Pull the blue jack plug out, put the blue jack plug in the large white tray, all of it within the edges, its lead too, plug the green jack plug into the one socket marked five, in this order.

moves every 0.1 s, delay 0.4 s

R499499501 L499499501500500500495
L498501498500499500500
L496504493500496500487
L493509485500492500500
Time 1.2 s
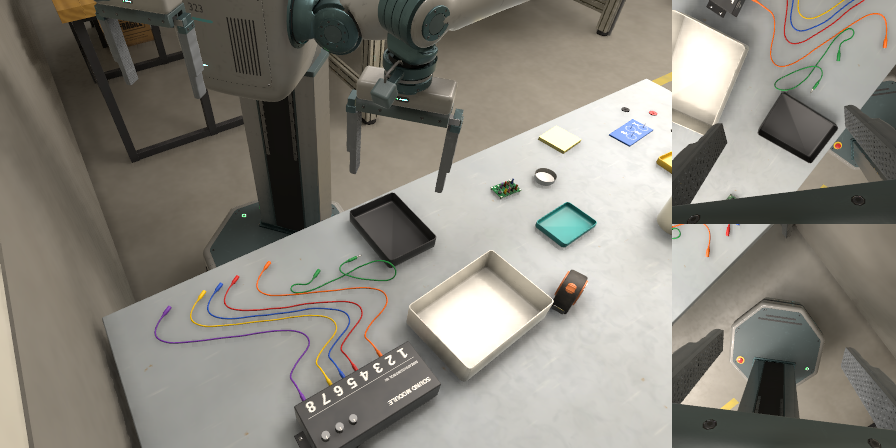C548 R424618437500600500406500533128e348528470 L523632391500600500406500533128e590564443

L489514475500488500483
L485520466500484500500
L482524459499481500483
L480527455499479500500
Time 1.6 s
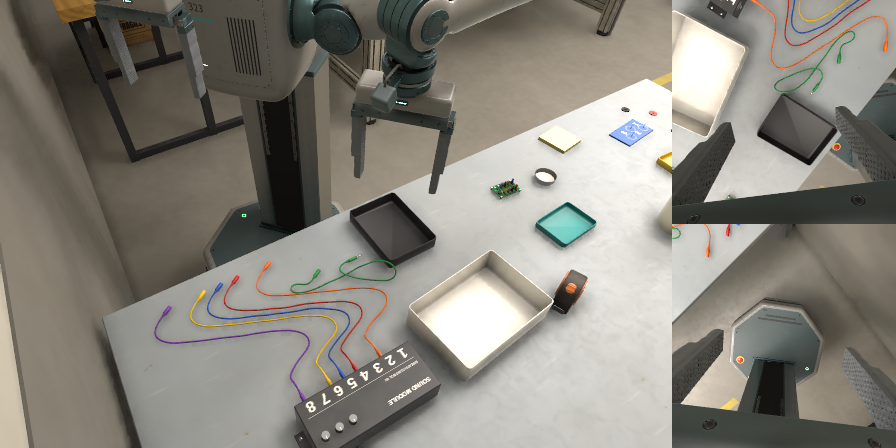C548 R424618437500600500406500533128e348528470 L522633389500600500405500531110e589564442

L479528453499479500483
L480528453499478500500
L479528453498478500483
L479528453498478500500
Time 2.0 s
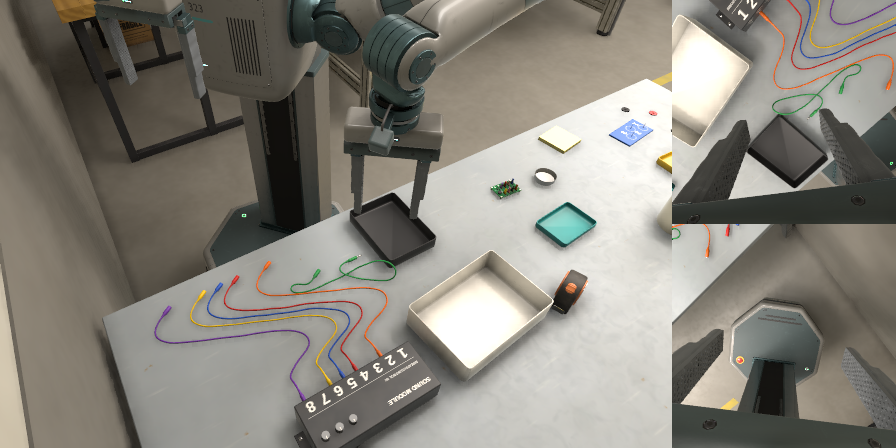C548 R424618436500600500406500533128e349528470 L517640378500600501401500513076e581558434

L479527452498478501483
L480528453499478501500
L480529454499478501489
L482532459499480500500
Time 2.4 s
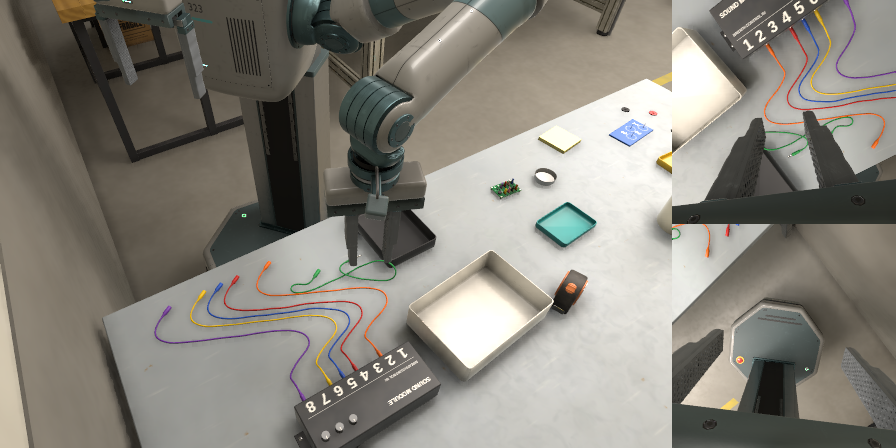C548 R424618436500600500406500533128e349528470 L510650361501600501401501487042e568555421

L485535465498482500500
L489539475498487500500
L493541484
L496537492
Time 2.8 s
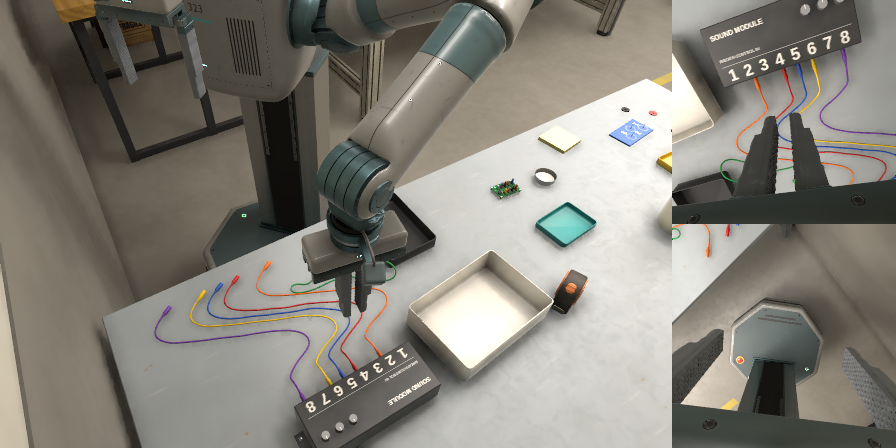C548 R424618436500600500406500533128e349528470 L503660345500600501407501462014e553557407

L498529496
L499518499
L499508501
hold
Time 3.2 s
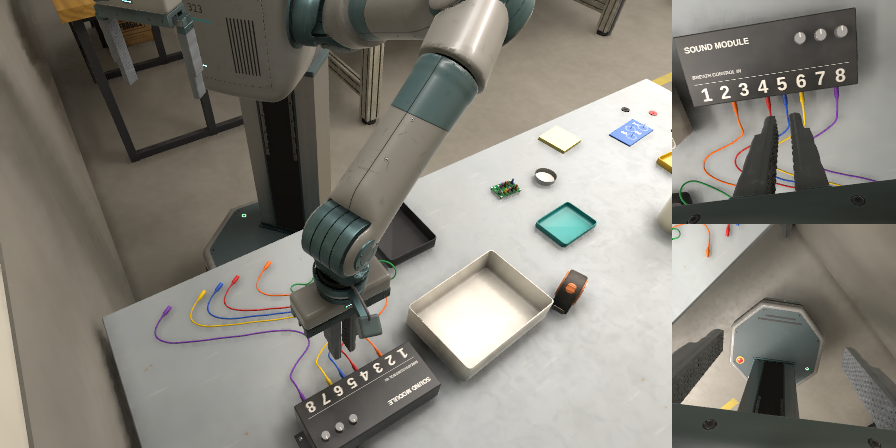C548 R424618436500600500406500533128e349528470 L500672337500600501413501450014e544564398

hold
hold
hold
hold
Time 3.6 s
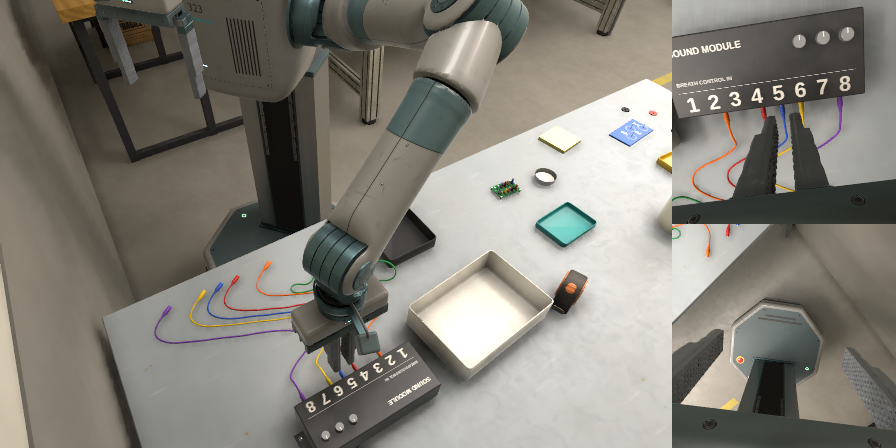C548 R424618436500600500406500533128e349528470 L499680336500600500414500450014e542568395

hold
L499497502
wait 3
L500500502
L500505502
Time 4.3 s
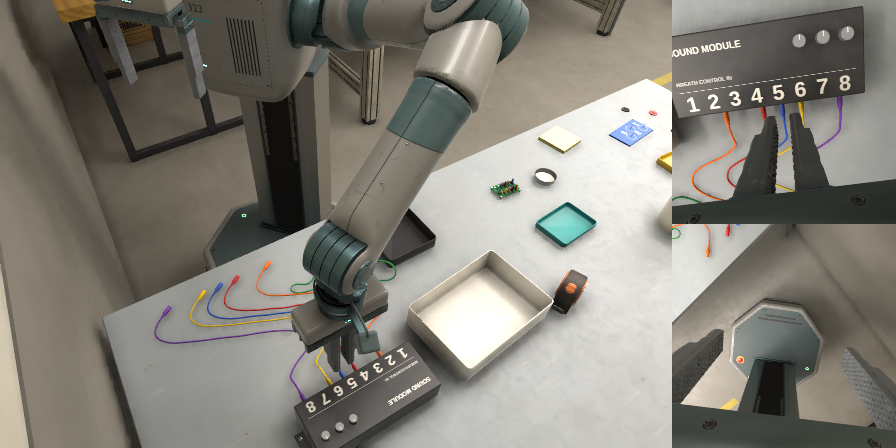C548 R424618436500600500406500533128e349528470 L499680336500600500414500450014e542568395

L500512502
L500520502
L500525501
L500524502
L500521501
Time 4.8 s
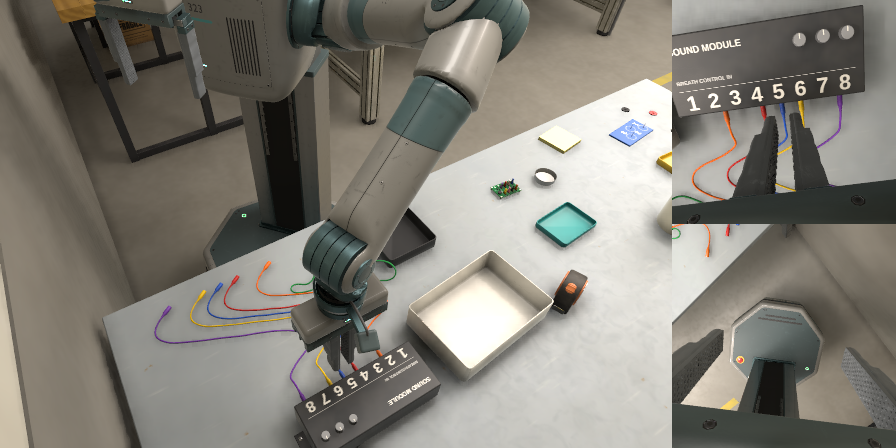C548 R424618437500600500406500533128e349528470 L499680336500600500414500450014e542568395

L500517502
L500513501
L499508501
L499503501
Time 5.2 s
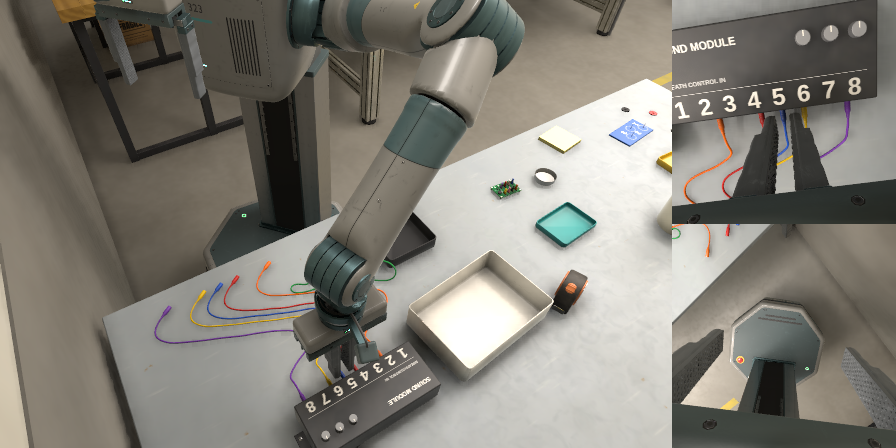C548 R424618436500600500406500533128e349528470 L499687336500600500414500450014e541572393

hold
hold
L500499502500500500486
hold
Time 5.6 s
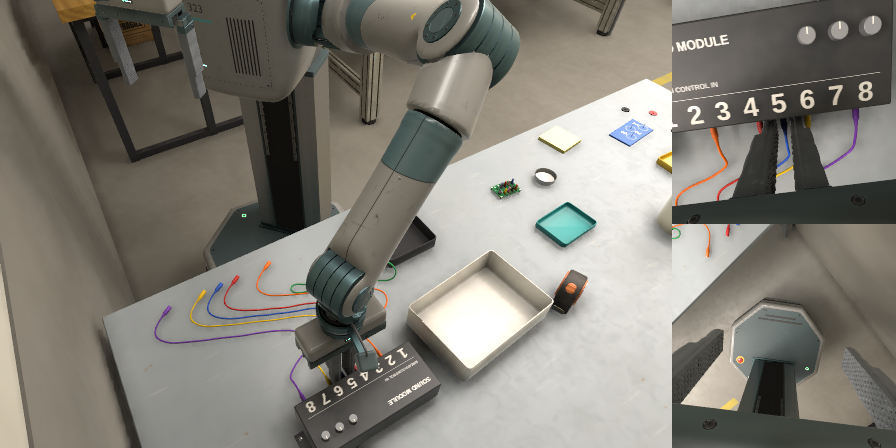C548 R424618437500600500406500533128e349528470 L500694336500600500414500450014e540575392

hold
hold
L499499502
L498499504
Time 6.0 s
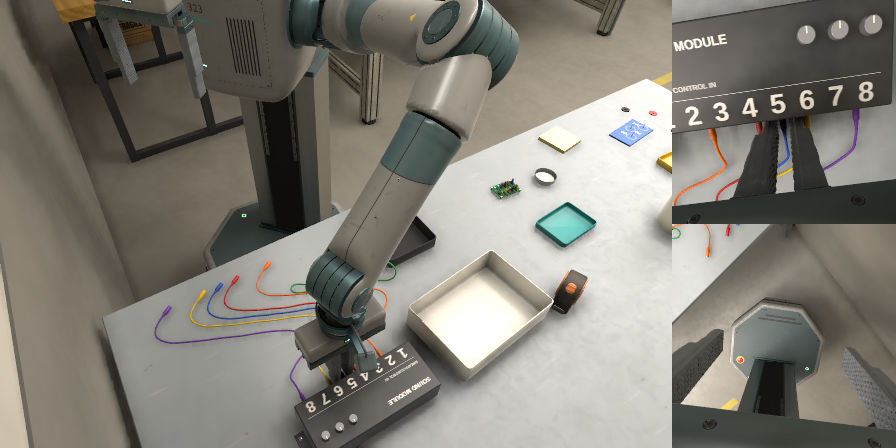C548 R424618437500600500406500533128e349528470 L500694337500600500414500450006e540575392

L496499507
L494499511
L492498513
R499499503 L492498514
L494498511
L496499507
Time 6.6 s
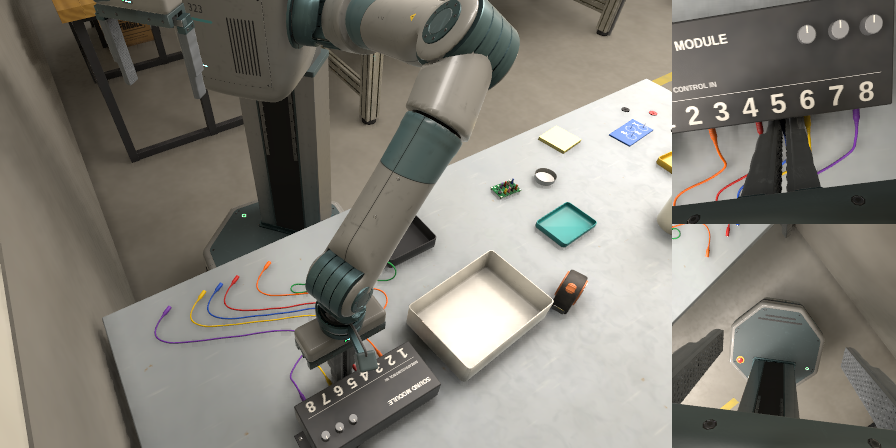C548 R424618436500600500406500533128e349528470 L499694337500600499414500450005e540574392

hold
hold
hold
hold
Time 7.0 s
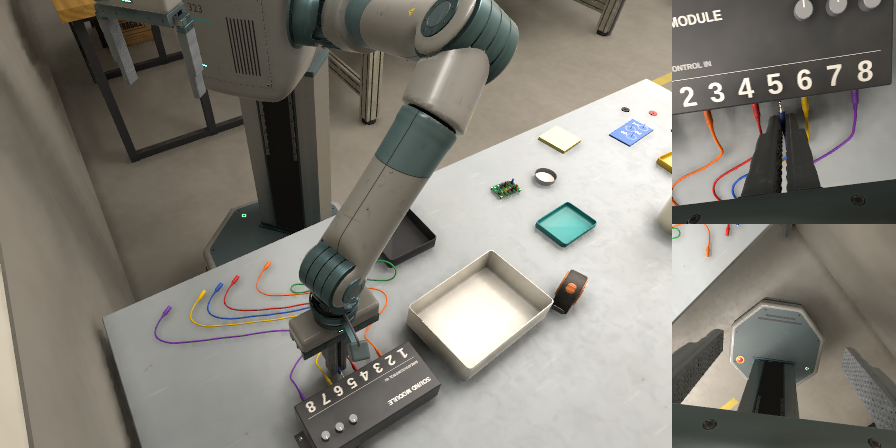C548 R424618437500600500406500533128e349528470 L497694340500600500414500450005e539573392

L499493502
L499486503
L498474505
L497464506
L496452508
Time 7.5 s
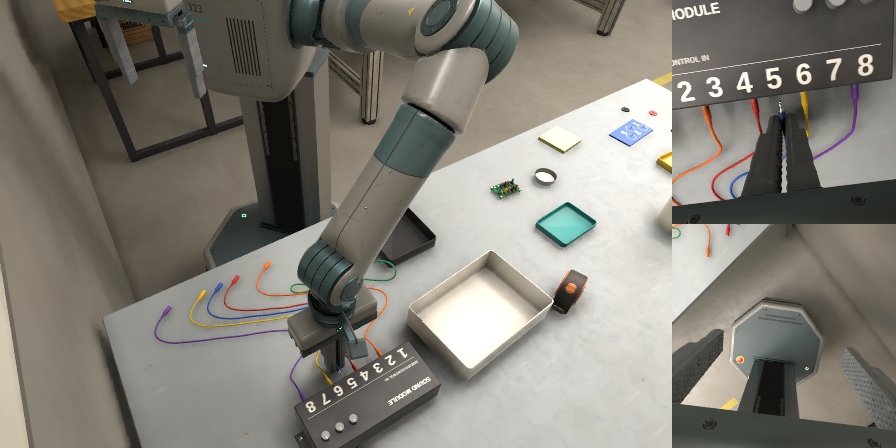C548 R424618437500600500406500533128e349528470 L497694341500600500413500450005e539572392

L496444510e512477517
L498437511499496498500e515476520
L500435513498493497500e518478522
L503433514497490496500e515478522
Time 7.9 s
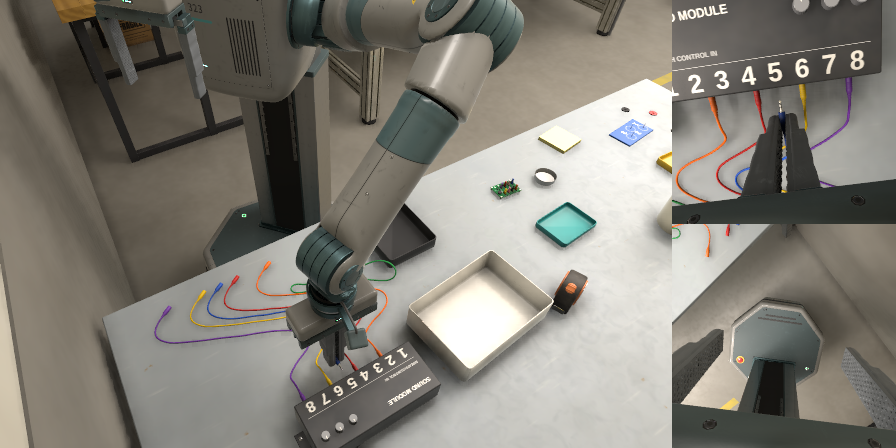C548 R424618437500600500406500533128e349528470 L496687342500600500414500450005e541568395

L503433515497490495500e515480522
L503433514496489495500e512481521
L503433514496489495500e506478520
L503433514496489495500e502474521
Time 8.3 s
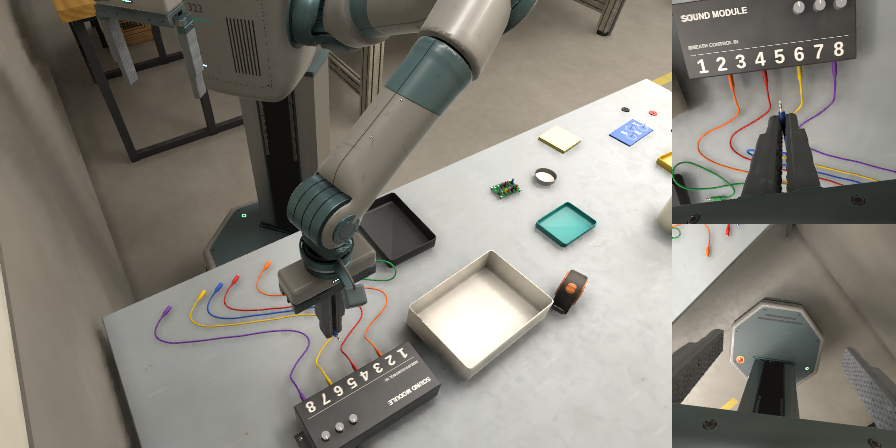C548 R424618437500600500406500533128e349528470 L496668345501600498415500447005e546559402

L504433515497489495500e502479519
L504433515497489495500e500480518
L504433515497489495500e498480518
L504433515496490495500e497482515
